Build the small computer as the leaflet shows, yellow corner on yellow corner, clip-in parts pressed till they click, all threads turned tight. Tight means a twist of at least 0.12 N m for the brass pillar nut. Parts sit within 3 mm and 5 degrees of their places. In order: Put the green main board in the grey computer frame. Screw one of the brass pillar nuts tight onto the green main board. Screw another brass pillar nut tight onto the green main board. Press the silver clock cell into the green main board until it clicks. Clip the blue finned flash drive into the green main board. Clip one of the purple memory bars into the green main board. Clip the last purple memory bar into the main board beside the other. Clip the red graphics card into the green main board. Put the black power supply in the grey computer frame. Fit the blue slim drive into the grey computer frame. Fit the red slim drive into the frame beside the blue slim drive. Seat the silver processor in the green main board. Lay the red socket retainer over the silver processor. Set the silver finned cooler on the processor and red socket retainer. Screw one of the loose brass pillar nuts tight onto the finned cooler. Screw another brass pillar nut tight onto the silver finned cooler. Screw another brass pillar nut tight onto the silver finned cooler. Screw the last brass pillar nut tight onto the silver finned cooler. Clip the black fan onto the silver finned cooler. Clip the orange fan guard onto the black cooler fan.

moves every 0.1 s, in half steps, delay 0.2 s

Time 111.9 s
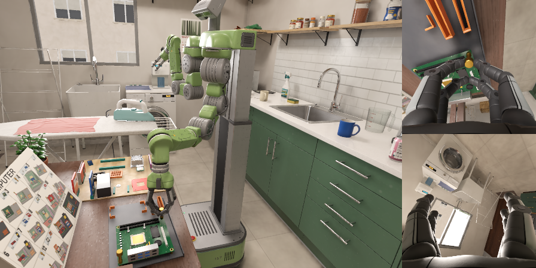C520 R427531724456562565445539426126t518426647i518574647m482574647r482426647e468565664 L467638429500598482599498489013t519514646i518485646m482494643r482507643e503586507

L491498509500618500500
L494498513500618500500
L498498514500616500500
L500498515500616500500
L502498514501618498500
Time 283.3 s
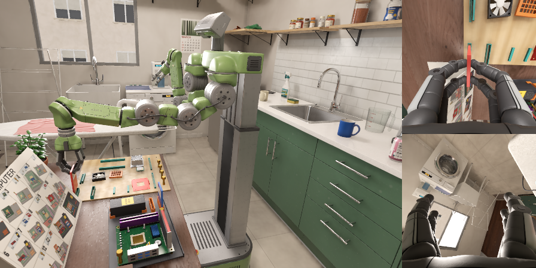C520 R432552698456562565444539426126t518426647i518574647m482574647r482426647e474586635 L372621470500600500596500528001t518508646i518491646m482491646r482508646e447564489

L504498500
R504488500 L503488499
R503472499e497474501 L503472499e498478499
R503456499e497458501 L503454499e498460499
R503444499e498448499 L503444499e500448500
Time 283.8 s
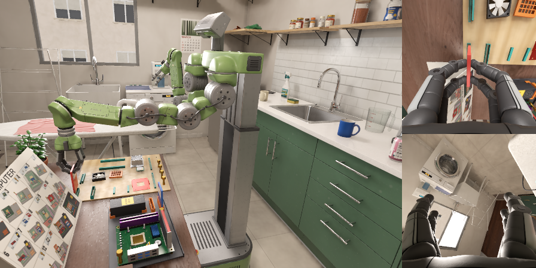C520 R431550698457562565444539426126t518426647i518574647m482574647r482426647e474583636 L372619470501600500596499528001t518508646i518491646m482491646r482508646e446562488

R504448500e498450499 L504448500e500450500
R503454497e498456499 L504454500e500454500
R503458497e498460499 L504458500e500458500
R503464499e499466497 L503464499e500462500
R503480499e502478496 L503480499e501474498
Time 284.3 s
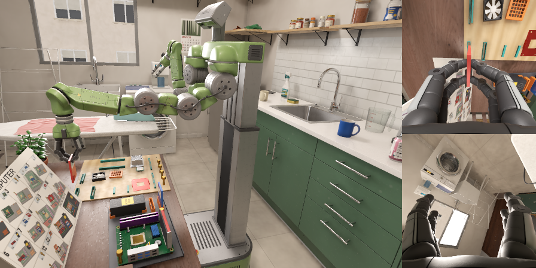C520 R432538698456562565444539426126t518426647i518574647m482574647r482426647e473571636 L372607470500600500596500528001t518508646i518491646m482491646r482508646e446550488

Re499494497
R503498499e498500499 Le501498498
Re497500501 L503496499
hold
hold
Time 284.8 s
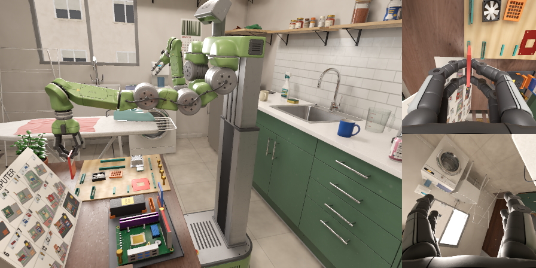C520 R431535698456562565444539426126t518426647i518574647m482574647r482426647e474569635 L372605470500600500596500528001t518508646i518491646m482491646r482508646e447547488

B494503500
B481509500
B466516500
B456521500
B452523501
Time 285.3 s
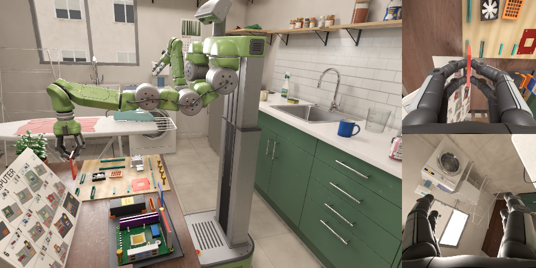C520 R437536697457562565445539426126t518426647i518574647m482574647r482426647e482568634 L377605469501600500596499528001t518508646i518491646m482491646r482508646e454547487

B456521501
B467515500
B483508500
hold
hold
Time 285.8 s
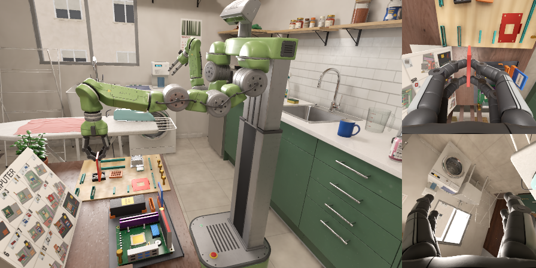C520 R462534692456561565444538426126t518426647i518574647m482574647r482426647e502568630 L402603464499600500596500528001t518508646i518491646m482491646r482508646e475546483

hold
hold
hold
hold
hold
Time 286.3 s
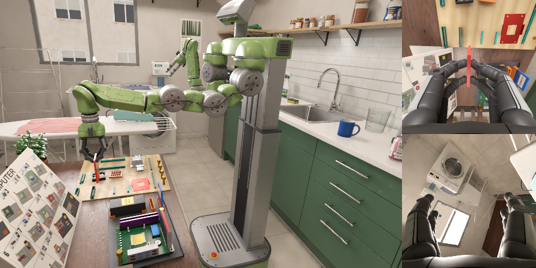C520 R459535693456562565445539426126t518426647i518574647m482574647r482426647e502568630 L400604465501600500596499528001t518508646i518491646m482491646r482508646e475547484

hold
hold
hold
L522480495
L543464489e528516497
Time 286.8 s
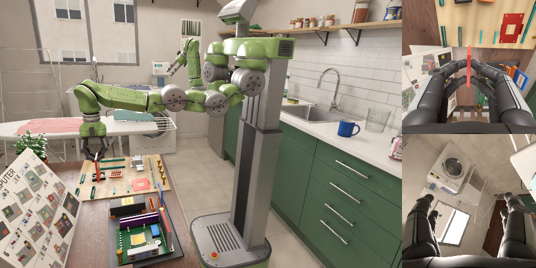C520 R459535693456562565445539426126t518426647i518574647m482574647r482426647e502568630 L400604465501600500596499528001t518508646i518491646m482491646r482508646e475546483

L568462483500498500500
L584474480
L598482475501496498500
L602490475
L605494474501496498500
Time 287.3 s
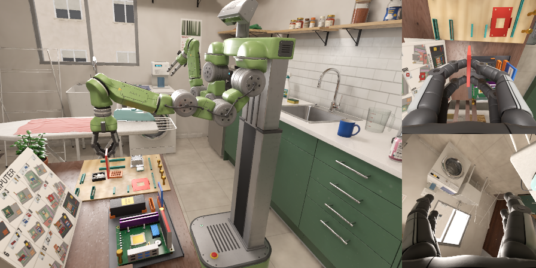C520 R459535693456562565445539426126t518426647i518574647m482574647r482426647e502568630 L416597461499600500595501530001t518508646i518491646m482491646r482508646e489553483

L605498474
L606500472e578520503
Re499500497 L603502473502498496500e572524503
L595506476502496496500
L583512479
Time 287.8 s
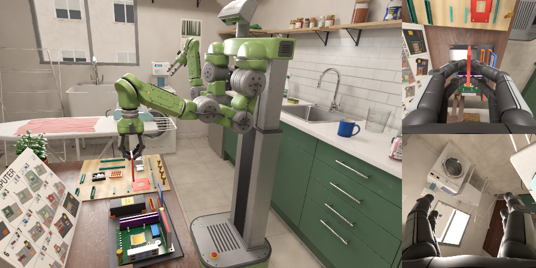C520 R459535693456562565445539426126t518426647i518574647m482574647r482426647e501568630 L440597455499600499595502532001t518508646i518491646m482491646r482508646e506557484

L560522486
L537530491
L518522495
L508508497
hold
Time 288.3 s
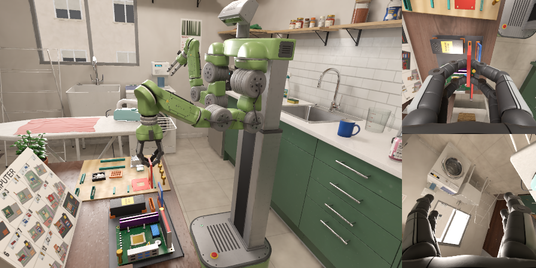C520 R459535693456562565445539426126t518426647i518574647m482574647r482426647e501568630 L456602451500600500594500533001t518508646i518491646m482491646r482508646e519567486

hold
L503526499499498502500
L503556499
L504574500
L503570499
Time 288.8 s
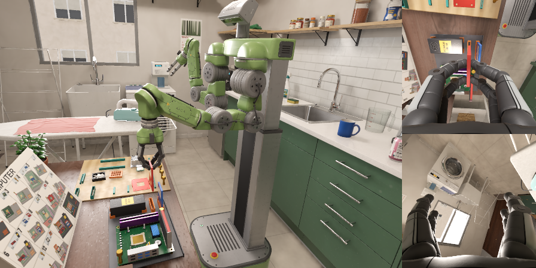C520 R459535693456562565445539426126t518426647i518574647m482574647r482426647e502568630 L456606451500600500594501534001t518508646i518491646m482491646r482508646e519568486

L503558499e515526507
Re502500496 L503540499e512510508
L503520499499500502500e511502505
Le505504503
hold
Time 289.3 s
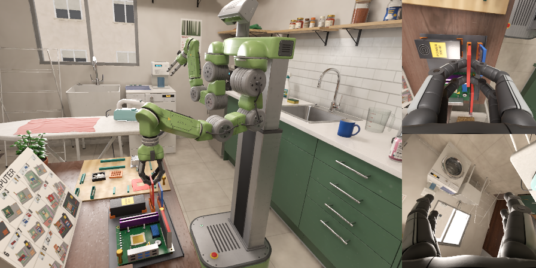C520 R459535693456562565445539426126t518426647i518574647m482574647r482426647e502568630 L456621451500600500594501534001t518508646i518491646m482491646r482508646e522578487

hold
hold
L502500501
L500502500501500498500
L500504500m500530482r500472483
L500504500501500498500
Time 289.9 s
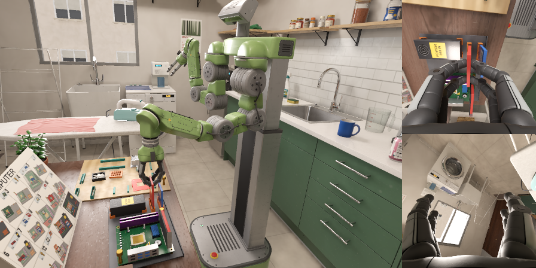C520 R459535693456562565445539426126t518426647i518574647m482574647r482426647e502568630 L456621451500600500594501534001t518508646i518491646m482491646r482508646e521578487

L502506501
L502508501
L503510499
L503510499
L503510499
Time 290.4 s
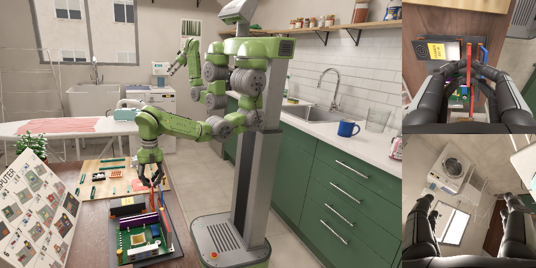C520 R459535693456562565445539426126t518426647i518574647m482574647r482426647e502568630 L455623451501600500594499534001t518508646i518491646m482491646r482508646e521579487

L503510499
L503510499
L502510501
L502510501
L503510499
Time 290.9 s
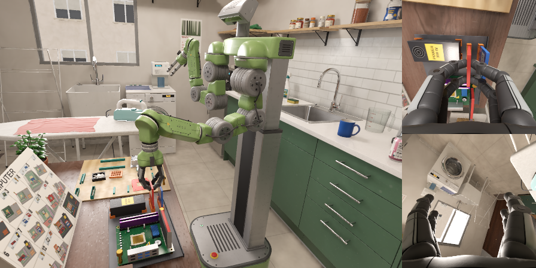C520 R459535693456562565445539426126t518426647i518574647m482574647r482426647e502568630 L456626451500600500594500534001t518508646i518491646m482491646r482508646e521580487

L503510499
L503510499
L502508501
L503508499
hold
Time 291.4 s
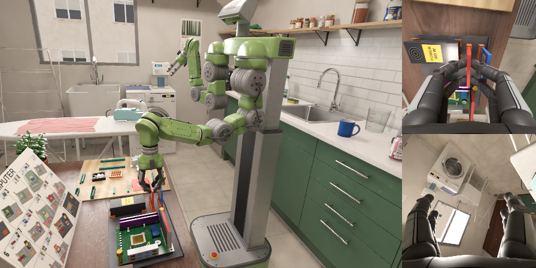C520 R459535693456562565445539426126t518426647i518574647m482574647r482426647e502568630 L456629451500600500594500534001t518508646i518491646m482491646r482508646e521582487

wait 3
Lt500484492i500525487m500523487r500478488
Lt500495498i500509497m500508497r500492497
Lt500501500i500499500m500499500r500501500
Lt500501500i500499500m500499500r500501500
Lt500501500i500498500m500498500r500501500
Lt500502500i500498500m500498500r500502500
Lm500498500
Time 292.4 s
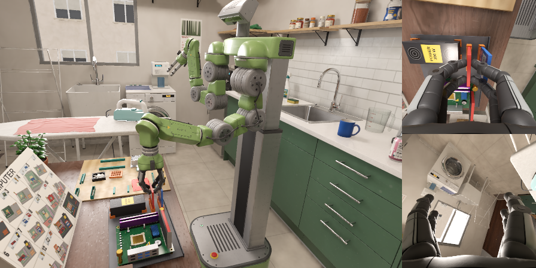C520 R459535693456562565445539426126t518426647i518574647m482574647r482426647e502568630 L456629451500600500594500534005t518510646i518489647m482489646r482510646e522582487

Lt500502499i500498499r500502499
Lm500500499
L502498501i500499500m500501500
hold
hold
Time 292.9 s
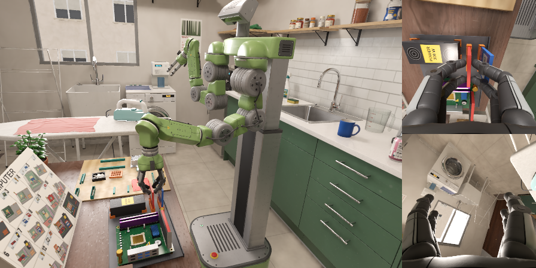C520 R459535693456562565445539426126t518426647i518574647m482574647r482426647e502568630 L456629451500600500594500534010t518512646i518486646m482488646r482512645e522582487

L503496499
L503490499
L503482499t500501501m500499500r500501501
L501470498
L500462500m500498500r500501501
L502456501t500501500
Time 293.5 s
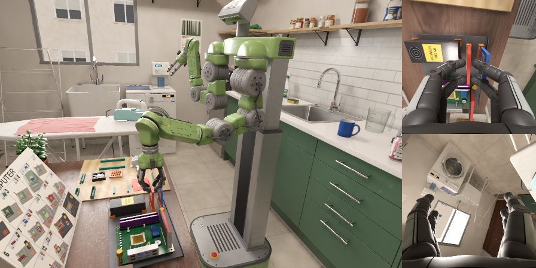C520 R459535693456562565445539426126t518426647i518574647m482574647r482426647e502568630 L456627451500600500594500534011t518513646i518486647m482488646r482513646e522581487

L502460501r500501500
L503474499i500499500
hold
L503498499
hold
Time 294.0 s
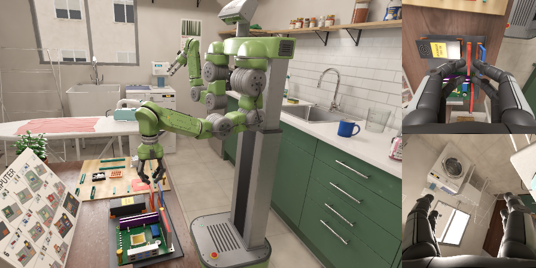C520 R459535693456562565445539426126t518426647i518574647m482574647r482426647e502568630 L456618451500600500594500534013t518514646i518486647m482486646r482514646e521576487

hold
Lt500509503i500492503m500491503r500509503
Lt500527506i500473506m500472506r500528506
Lt500547503i500453503m500453503r500547503
Lt500547498i500450497m500450497r500550497
Lt500532495i500464494m500464494r500536494
Lt500518495m500481495r500519495
